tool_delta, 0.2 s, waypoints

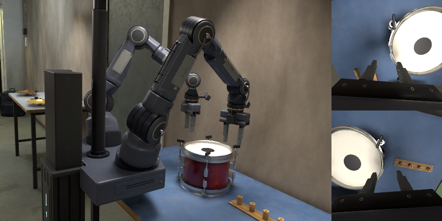R 291 332 1131, -1 100 -1, 79 0 -62, 50. L 130 334 1318, 0 100 0, 34 0 -94, 50. Base. Camera 575, 1 19 98, 100 -6 0

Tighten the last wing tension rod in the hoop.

R517501500500501449500 L485508499500500452500 B500500500
